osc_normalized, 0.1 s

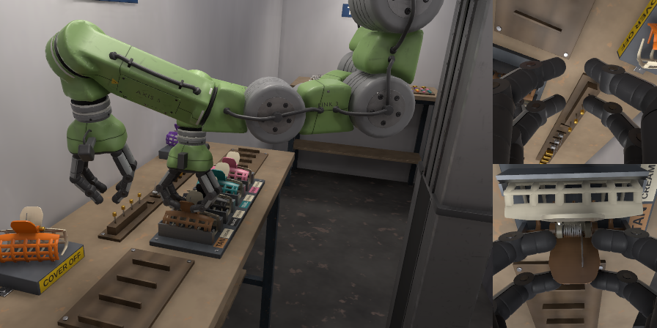R 436 170 929, 0 13 -99, -100 0 0, 26, tips 18 -21 130, 18 21 131, -18 20 130, -18 -20 130. L 529 317 1021, 1 -18 -98, 93 35 -6, 15, tips 19 15 146, 18 -16 147, -18 -16 147, -18 16 147. Base. Camera 127 899 1333, 23 -91 -35, -96 -26 4

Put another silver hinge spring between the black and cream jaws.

[-0.006, 0.012, 0.039, 0.000, 0.000, 0.000, 0.59, 0.000, 0.000, 0.000, 0.000, 0.000, 0.000, 0.000, 0.000, 0.000, 0.000, 0.000, 0.000, 0.000, 0.000, 0.000, 0.000, 0.000, 0.000, 0.76, 0.000, 0.000, 0.000, 0.000, 0.000, 0.000, 0.000, 0.000, 0.000, 0.000, 0.000, 0.000, 0.000, 0.000, 0.000]
